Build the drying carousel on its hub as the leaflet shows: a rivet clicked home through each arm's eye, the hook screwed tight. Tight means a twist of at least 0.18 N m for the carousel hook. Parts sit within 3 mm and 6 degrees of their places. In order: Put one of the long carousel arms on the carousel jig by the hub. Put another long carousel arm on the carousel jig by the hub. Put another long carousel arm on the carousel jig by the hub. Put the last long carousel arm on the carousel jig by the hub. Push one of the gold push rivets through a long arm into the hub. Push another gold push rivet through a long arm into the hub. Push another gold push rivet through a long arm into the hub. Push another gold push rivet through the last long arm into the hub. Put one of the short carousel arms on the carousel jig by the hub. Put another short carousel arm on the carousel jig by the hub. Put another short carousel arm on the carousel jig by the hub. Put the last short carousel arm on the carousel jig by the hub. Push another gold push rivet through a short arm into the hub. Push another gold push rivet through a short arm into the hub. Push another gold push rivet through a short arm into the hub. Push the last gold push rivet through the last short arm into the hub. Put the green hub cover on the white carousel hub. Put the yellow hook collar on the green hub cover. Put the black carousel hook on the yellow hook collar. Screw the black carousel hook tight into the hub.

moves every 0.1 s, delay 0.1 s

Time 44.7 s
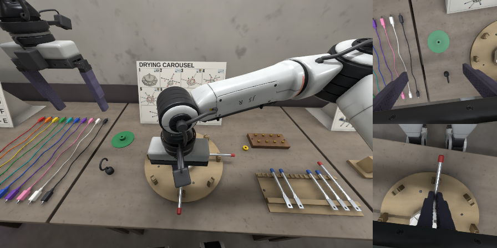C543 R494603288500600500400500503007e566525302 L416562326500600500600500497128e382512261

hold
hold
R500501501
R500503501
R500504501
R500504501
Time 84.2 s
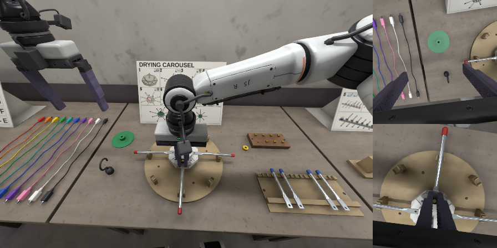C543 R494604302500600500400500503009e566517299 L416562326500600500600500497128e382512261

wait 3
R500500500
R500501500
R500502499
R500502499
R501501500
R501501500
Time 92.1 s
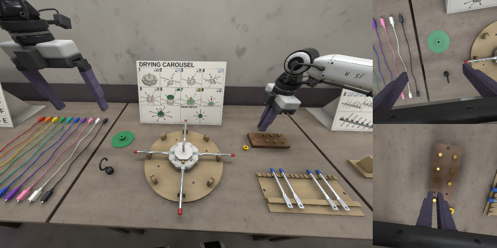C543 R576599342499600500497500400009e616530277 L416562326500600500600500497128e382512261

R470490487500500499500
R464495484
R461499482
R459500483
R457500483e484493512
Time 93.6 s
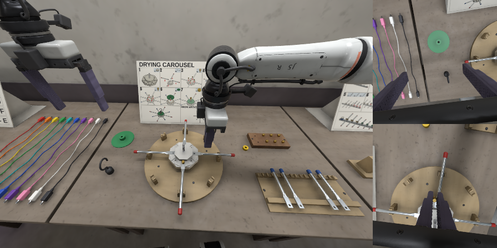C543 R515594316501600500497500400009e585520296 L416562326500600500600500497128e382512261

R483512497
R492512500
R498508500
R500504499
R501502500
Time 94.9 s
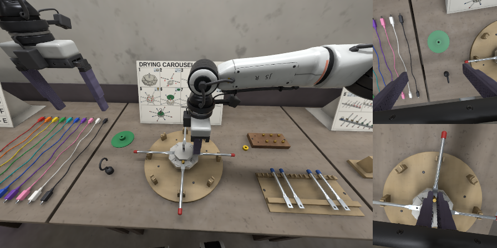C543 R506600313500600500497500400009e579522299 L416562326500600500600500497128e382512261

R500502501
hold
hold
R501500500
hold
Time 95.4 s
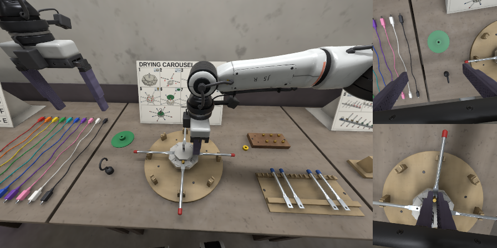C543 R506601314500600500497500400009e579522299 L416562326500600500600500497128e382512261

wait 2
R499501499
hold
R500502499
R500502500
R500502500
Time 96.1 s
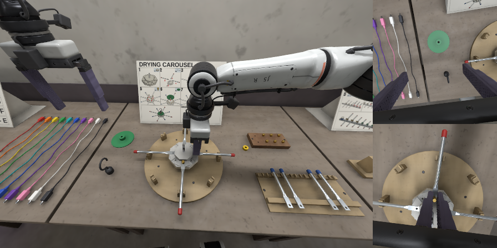C543 R506601313500600500497500400009e579522299 L416562326500600500600500497128e382512261

R500503500
R500504500
R500505500
R500505500
R500504500
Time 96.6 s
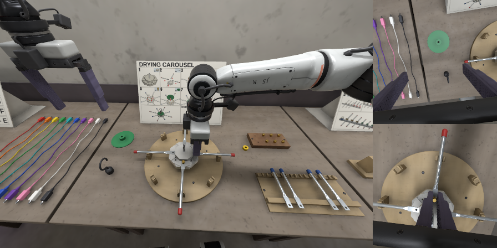C543 R506603314500600500497500400009e579523299 L416562326500600500600500497128e382512261

R500504500
R500500500
hold
hold
hold
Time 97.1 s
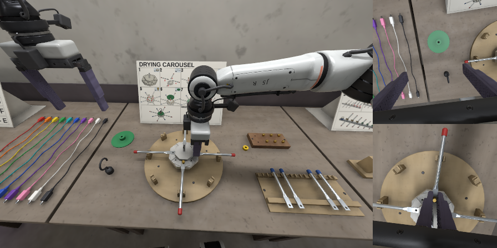C543 R506603313500600500497500400009e579523299 L416562326500600500600500497128e382512261

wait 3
R500501500
R500503500
R500504500
R500505499
R500506499
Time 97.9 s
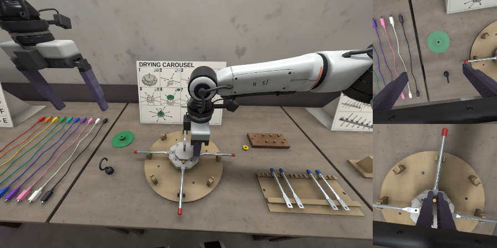C543 R506603314500600500497500400009e579524299 L416562326500600500600500497128e382512261

R500507499
R500508500
R500508500
R500507500
R500506499
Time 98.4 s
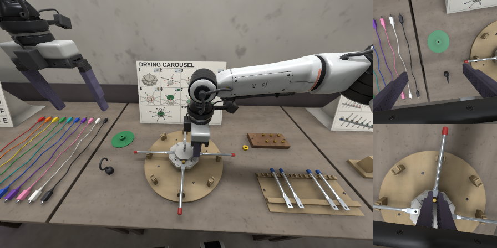C543 R506605314500600500497500400009e579524299 L416562326500600500600500497128e382512262

R501507499
R501508499
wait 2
R500506499
R500504499
R500502499
R499501500
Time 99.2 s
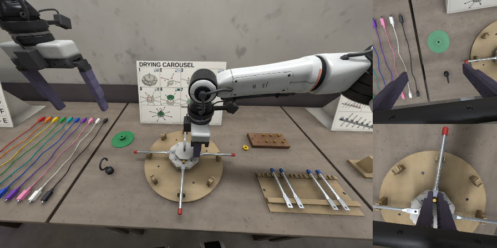C543 R506605314500600501497501400009e579524299 L416562326500600500600500497128e382512261

R499499500
hold
R500499500
hold
hold
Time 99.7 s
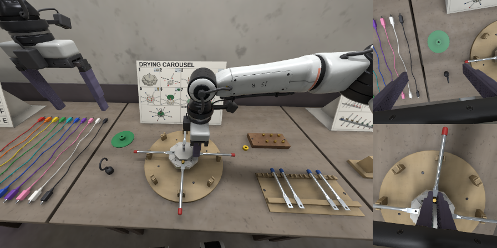C543 R506604313500600500497500400009e579524299 L416562326500600500600500497128e382512261

R500500500500500500515
R500500500500500500509
hold
hold
hold
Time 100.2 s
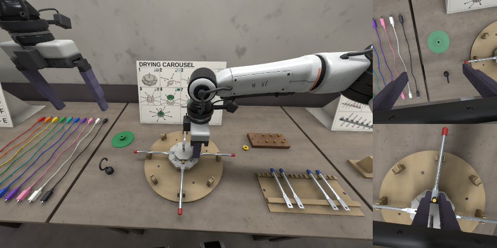C543 R506604313500600500497500400018e579524299 L416562326500600500600500497128e382512261

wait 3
R500498500
R501494500
R501489499
R502486499
R507485499
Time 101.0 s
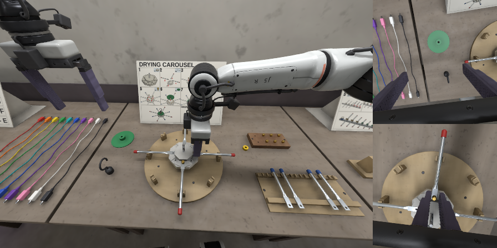C543 R506601313500600500497500400018e579523299 L416562326500600500600500497128e382512261

R513485500
R520489503
R526495507
R531499508
R535501508
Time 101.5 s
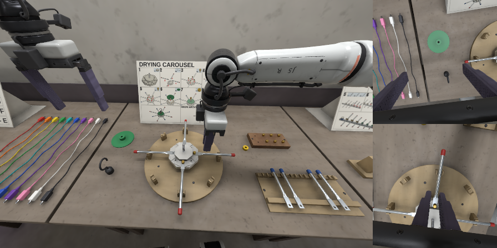C543 R516595315500600500497500400018e587521295 L416562326500600500600500497128e382512261

R538502508
R539503509e528503483
R540503511
R542502512
R543502512
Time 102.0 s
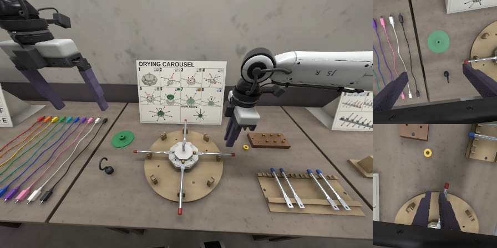C543 R537596320499600500497500400018e603523287 L416561326500600500600500497128e382512261

R544501512
R544501513
R543501513e518504482
R541502513e514503485
R539502513e512504487
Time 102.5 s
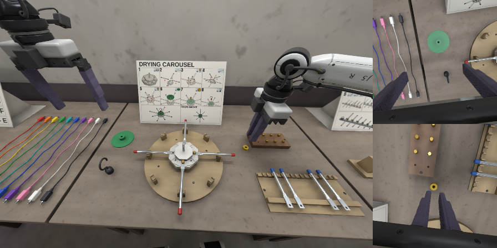C543 R561597328499600500497500400018e616528276 L416562326500600500600500497128e382512261

R537502511
R534502509
R528508506
R520513504
R511518502
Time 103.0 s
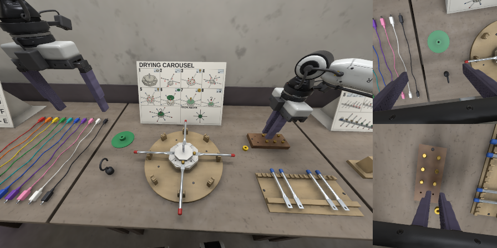C543 R579600332500600500497500400018e621531270 L416562326500600500600500497128e382512261

R504520500
R502518499
R501514500
R500510500
R499507500
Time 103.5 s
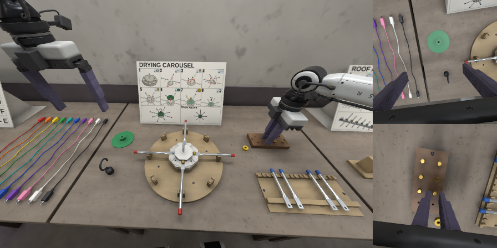C543 R581609333500600500497500400018e622535269 L416562326500600500600500497128e382512261

hold
hold
hold
R500500500500500500482
hold
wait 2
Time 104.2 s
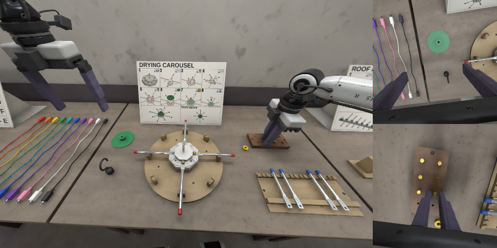C543 R581611333500600500497500400010e622535270 L416562326500600500600500497128e382512261

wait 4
R500497500
R500494500
R500490500
R499488500
R499486501
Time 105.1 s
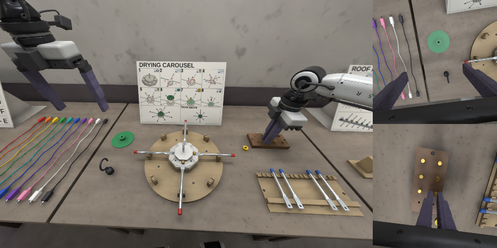C543 R581608333500600500497500400009e622535270 L416562326500600500600500497128e382512261

R499484500
R499481500
R498479500e498490500
R490480500
R482483499
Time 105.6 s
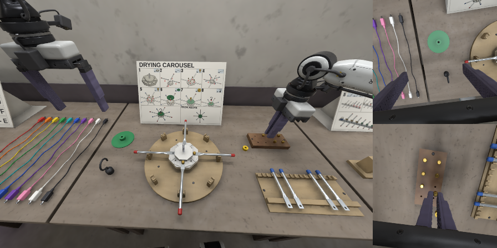C543 R580599333500600500497500400009e622531269 L416562326500600500600500497128e382512261

R473490499
R468495499
R464498498
R462499497
R459499496
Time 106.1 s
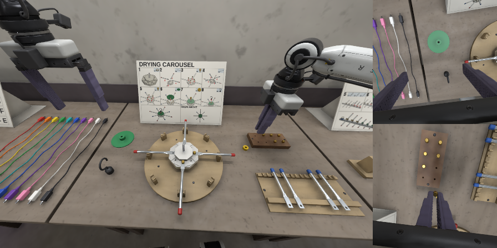C543 R566593332500600500497500400009e616527276 L416562326500600500600500497128e382512261

R457499496e480492518
R454500497e476491520
R452500497e472493521
R451501499e468495522
R451501501e465495521
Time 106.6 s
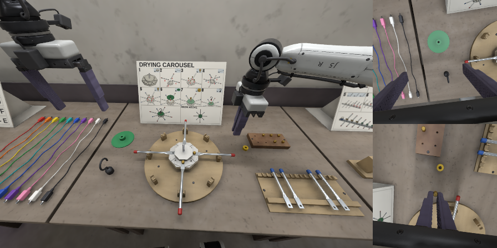C543 R541593330501600500497500400009e603523287 L416562326500600500600500497128e382512261

R450501501
R451501501
R450501500
R450502497
R453502496
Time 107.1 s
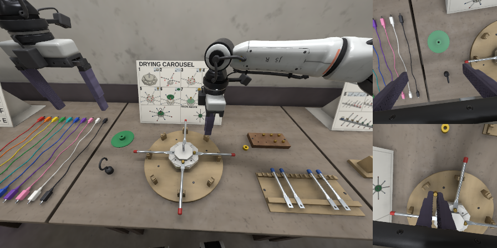C543 R517593330501600500497500400009e582521298 L416561326500600500600500497128e382512261

R456501496
R459501496
R461501495
R466500490
R473499483e480494499
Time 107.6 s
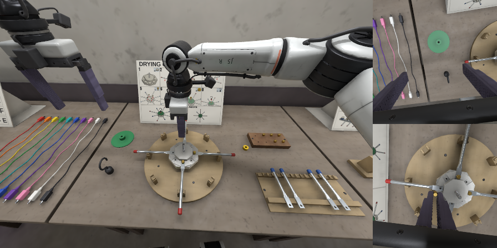C543 R490594327500600500497500400009e560522302 L416561326500600500600500497128e382512261

R482498476
R490500473
R497507478
R503512487
R504512494
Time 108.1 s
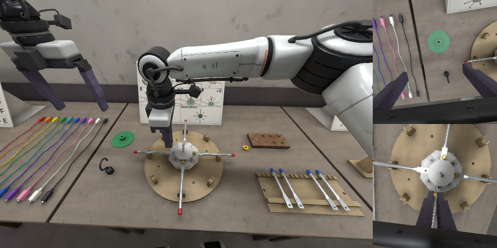C543 R481595316500600501497501400009e555520301 L416562326500600500600500497128e382512261

R501508499
R499505500
R499503500
hold
hold
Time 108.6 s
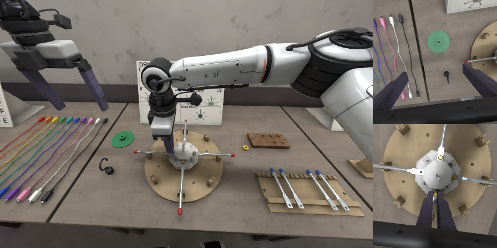C543 R482599314500600500497500400009e556522302 L416562326500600500600500497128e382512261

hold
R500501501
R500502501
R500503501
R499503501
hold
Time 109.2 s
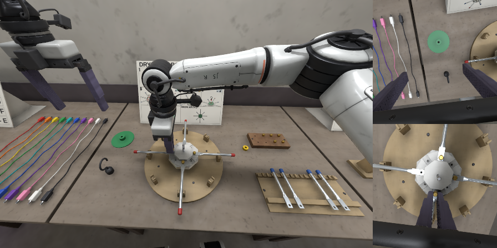C543 R482600315500600500497500400009e556523302 L416562326500600500600500497128e382512261

R500501500
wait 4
R501500499
R502501499
R501502500
R500503500
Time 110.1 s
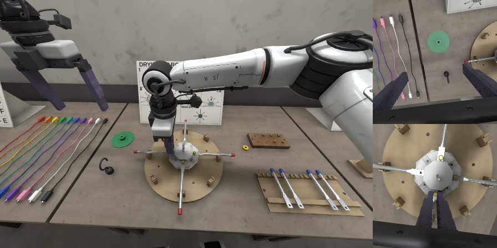C543 R482601314500600500497500400009e556523302 L416562326500600500600500497128e382512261

R500503500
R500503500
R500503500
R500504500
R501504500
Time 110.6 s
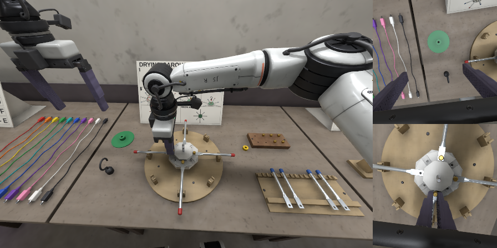C543 R482602314500600500497500400009e556524302 L416562326500600500600500497128e382512261

R502504500
R502504500
R501504500
R500500500500500500500
R501499500
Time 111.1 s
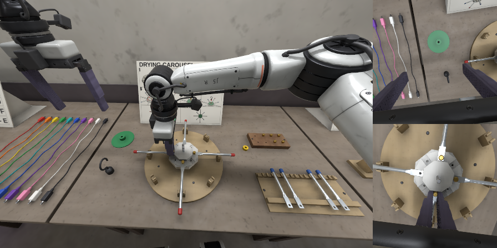C543 R482603315500600500497500400009e556524302 L416562326500600500600500497128e382512261

hold
hold
hold
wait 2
R500502499
R500503499
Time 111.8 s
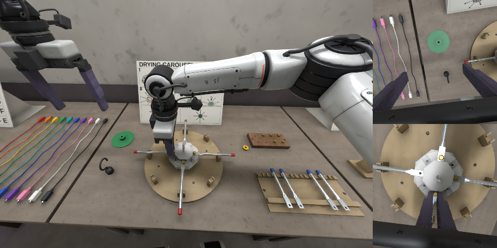C543 R482603314499600500497500400009e556524302 L416562326500600500600500497128e382512261

R500504499
R500505499
R501506498
R501507498
R502507498
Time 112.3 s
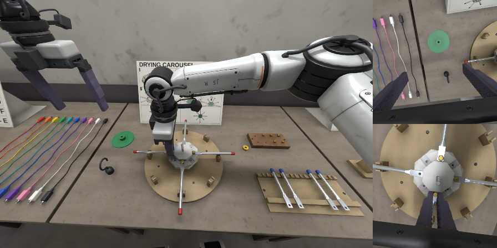C543 R482604314499600501497501400009e556524302 L416562326500600500600500497128e382512261

R502508498
R502509498
R502509498
R502508498
R502508498
